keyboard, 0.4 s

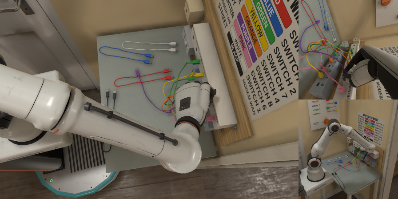R 178 676 218, 63 75 20, -20 -10 98, 0, tips 23 52 176, 24 82 178, 9 64 89, -15 61 79, -31 60 72. Camera 920, -1 95 32, 100 1 0

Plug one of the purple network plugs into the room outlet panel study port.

> d1 f1
